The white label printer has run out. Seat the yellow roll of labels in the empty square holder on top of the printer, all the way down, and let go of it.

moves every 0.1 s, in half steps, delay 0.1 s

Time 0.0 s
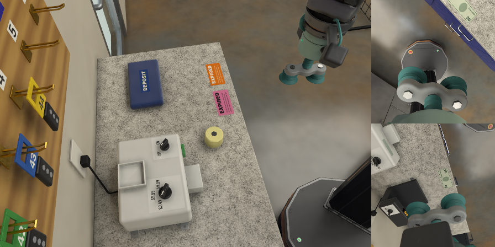C556 R545606339496600495600504505040e621551336 L604612257492600501440494580040e683558262

hold
R497508507
R490522517499500502500
R480544533499500506500e492510474
R471562546499498511500e486512469
R470576554502498514500e479512470
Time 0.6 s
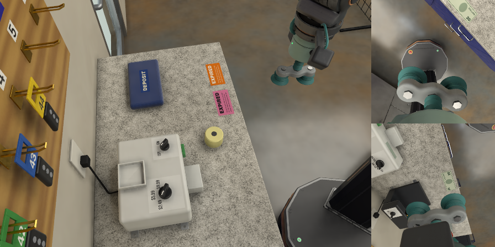C556 R542613344493600494600507505040e619552334 L604612257492600501440494580040e683558263

R468582558503498517500
R468586558504498520500
R467588555506498520500
R468590553508500520500
R469590552508500517500
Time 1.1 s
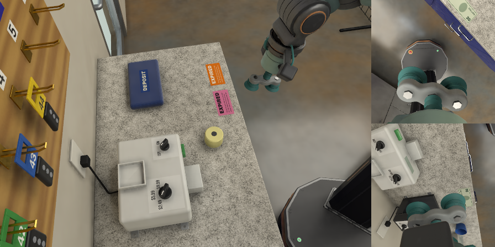C556 R533637360477597497597523507040e606556326 L604612257492600501440494580040e683558262

R472592551507498514500e418524492
R472594549508498511500e408528498
R474596545507498508500e404530507
R476598542505498504500e400530524
R478600538505498503500e402532533
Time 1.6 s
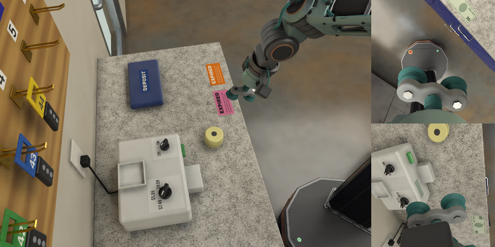C556 R526659371470595501595530510040e588561326 L604612257492600501440494580040e683558263

R478600536e402542533
R481602531504498502500e402554529
R484604528504498502500
R487606523504498502500
R490606517502498501500
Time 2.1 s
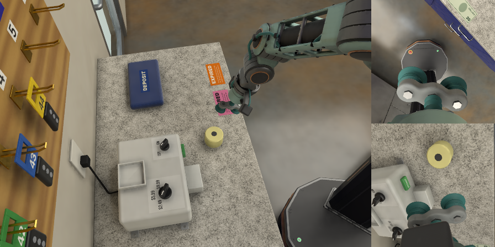C556 R522685380469595504594530513040e562573334 L604612258492600501440494580040e683558263

R491604514
R493600510
R497584505
R499560502e466556502
R501534498e482534496
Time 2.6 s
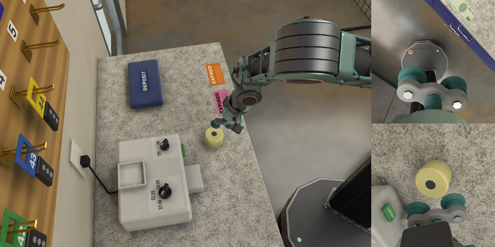C556 R520711383469595505594530513040e542595341 L604612258492600501440494580040e683558263

Re494514499
hold
hold
R500500500501500498460
R500506500501498494500
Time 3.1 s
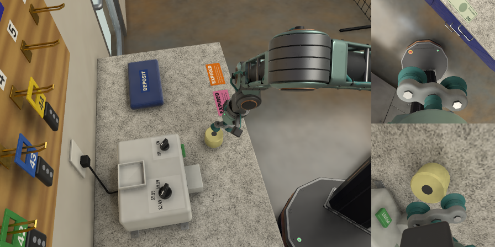C556 R520713383469595505594530513040e542597340 L604612258492600501440494580040e683558263

R499512502499498488500
R501518503497500479500
R500518504496500471500
R500518504495500469500
R500518504495500469500
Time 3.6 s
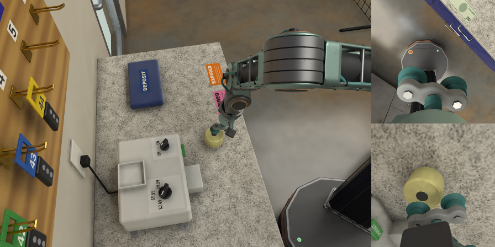C556 R520717384488599502598512514000e539600343 L604612257492600501440494580040e683558263

R501520503498500477500
R500522500498500486500
R501522498
R500518500
R500510500
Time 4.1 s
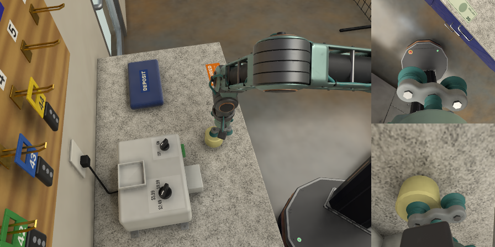C556 R520722384500600500599500513000e537604346 L604612257492600501440494580040e683559263

hold
hold
hold
R500490500
R500470500
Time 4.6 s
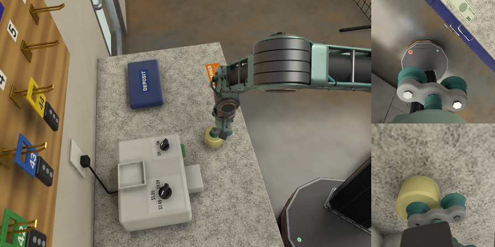C556 R520722384498600500599502513000e537605346 L605612257492600501440494580040e683558263

R500438500502500501500
R502414501502500510500
R504400502504500520500e549426472
R500396500506500525500e555426468
R492400494505500527500e560430467
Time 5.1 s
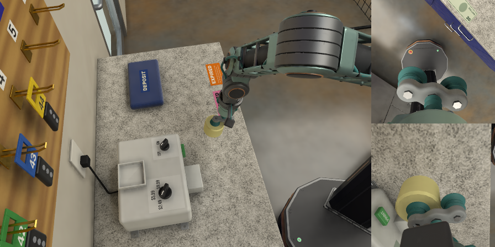C556 R520700384482598502597518514000e547587341 L605612257492600501440494580040e683558263

R482410487504500524500
R477434487504500515500
R479458488502500505500
R486480491500500500500
R495494497502500496500
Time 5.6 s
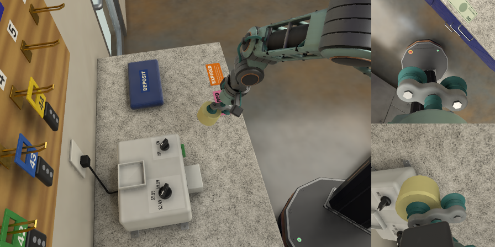C556 R515685381466594504593533514000e557577336 L605612257492600501440494580040e683558263

R500500500502500492500
hold
R500500500
R498498499501502494500
R486488491
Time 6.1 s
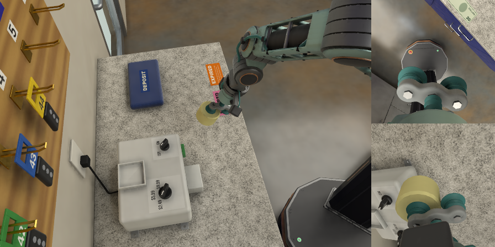C556 R515685381468595504594532514000e558577336 L604612257492600501440494580040e683558263

R472478480
R449474463498500495500
R430478447496498498500
R416486440496498500500e494514484
R410496437494498499500e484522488
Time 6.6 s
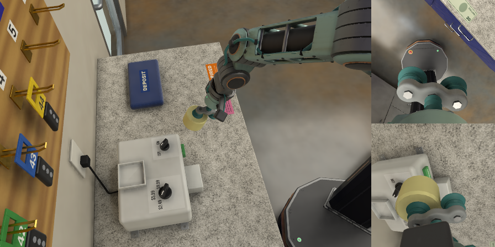C556 R501680370467594502593533514000e559577332 L605612257492600501440494580040e683558263

R409500435494498499500
R409500435495498497500
R411498436497500488500
R413496437500498478500
R416494438499498469500
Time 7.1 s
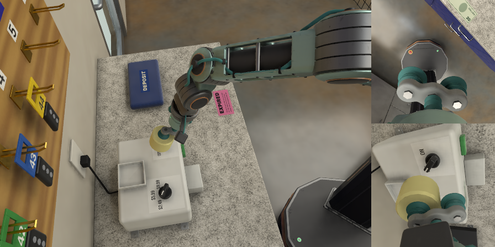C556 R479680355470595498594530514000e554583332 L604612257492600501440494580040e683558262

R420496440500498462500
R423502443503500461500
R428510451506500465500
R448518469503500475500
R472524484501500485500
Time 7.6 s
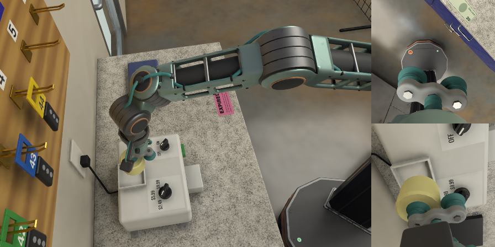C556 R458681340499600500599501515000e535607349 L604612257492600501440494580040e683558262

R493518492
R502504496
R504498500
hold
hold
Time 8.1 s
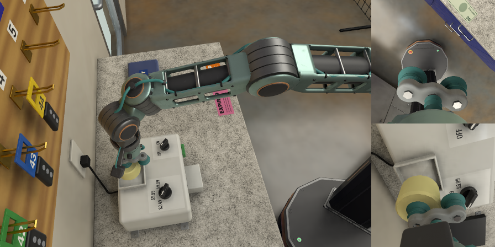C556 R457684339500600500599500515000e533612351 L605612257492600501440494580040e683558263

hold
R504502500
R507500499
hold
hold
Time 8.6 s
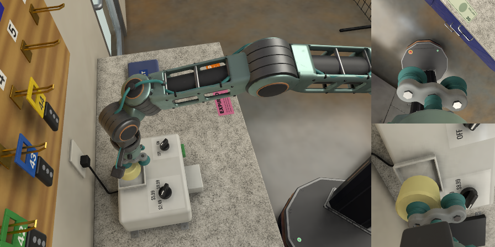C556 R457684339500600500599500515000e533611351 L604612257492600501440494580040e683558263

hold
hold
R501518503
R500534504
R500536504
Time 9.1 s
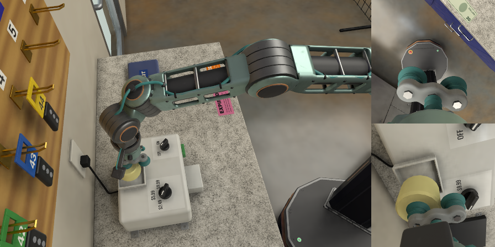C556 R456687340500600500599500515000e533614351 L604612257492600501440494580040e683558263

R502528501
R504522500
R504520500
R504518500
R504518502
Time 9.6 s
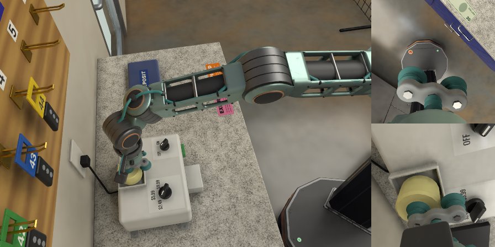C556 R456694340500600500599500515000e532617351 L604612257492600501440494580040e683558263

R504512502
hold
hold
hold
R504506502501500498530
hold
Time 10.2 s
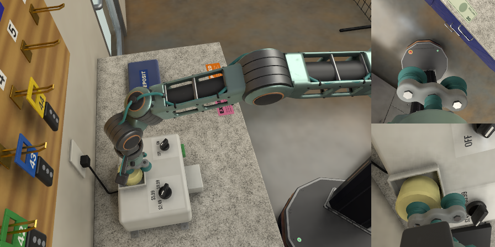C556 R456694340499600500599501515000e532618351 L605612257492600501440494580040e683558262

hold
R502504501
hold
hold
hold
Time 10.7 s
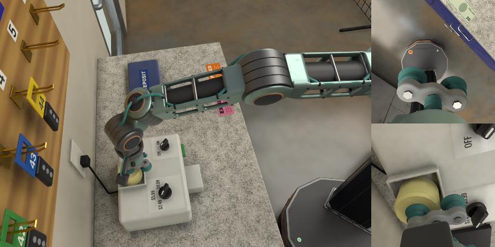C556 R456695340500600500599500515040e532617350 L604612258492600501440494580040e683558263

hold
R500490500
R500470500
R511448501499500506500
R528428502498500514500
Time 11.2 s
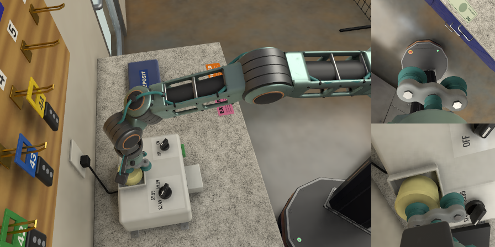C556 R456693340500600500599500515040e532616351 L604612257492600501440494580040e683558263

R548424505495500524500
R566434509494500531500
R577446514495500533500
R579456515496500531500
R568464515497502525500
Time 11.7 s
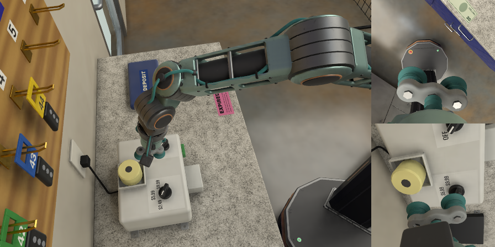C556 R471675342475597495596525515040e553583334 L605612257492600501440494580040e683558263

R552474511499502517500
R531484508500500509500
hold
hold
hold
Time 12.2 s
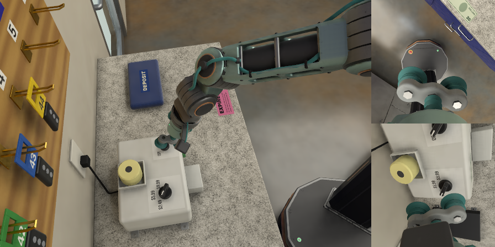C556 R481670344464593494592537514040e561576330 L604612257492600501440494580040e683558263

hold
hold
R501498498
hold
hold
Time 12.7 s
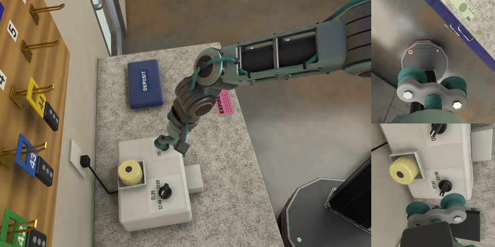C556 R481670344464593494592536514040e561576330 L604612258492600501440494580040e683558263

hold
hold
hold
hold
hold
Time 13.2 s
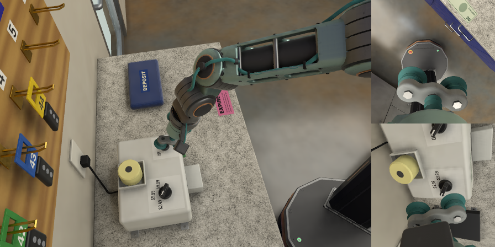C556 R481670344464593494592536514040e561576330 L604612257492600501440494580040e683558263

hold
hold
hold
hold
hold
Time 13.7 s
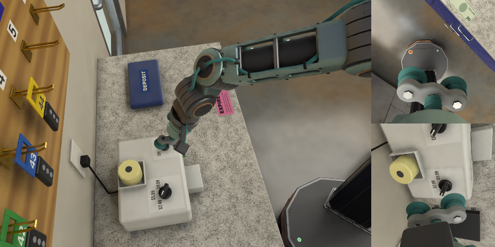C556 R481670344464593494592536514040e561576330 L604612257492600501440494580040e683558263

done
